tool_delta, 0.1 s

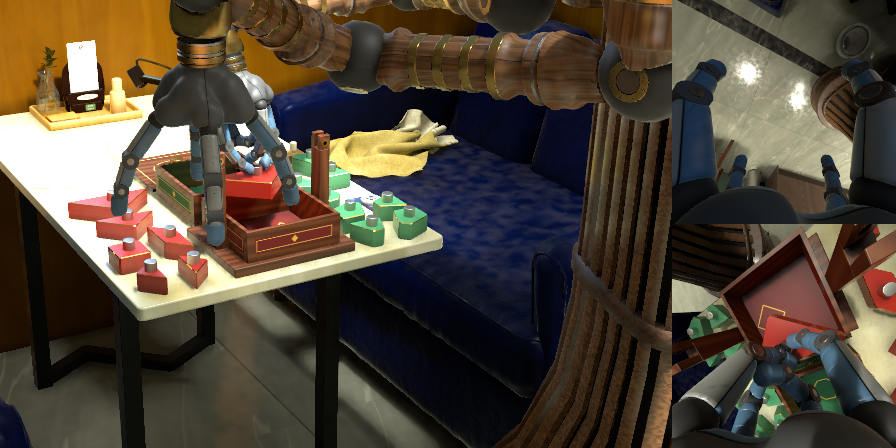R -142 748 2046, 25 94 -24, -67 35 65, 0, tips 0 12 158, 19 0 178, 0 -25 113, -18 1 178. L -157 537 1338, 0 100 0, -20 0 98, 195, tips 0 110 179, 110 0 179, 0 -110 179, -110 0 179. Base. Camera 895, 1 39 92, 100 -2 0

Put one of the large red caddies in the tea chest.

R500500499t500502499i487500493m500498501r513499493 L500500500 B500500500
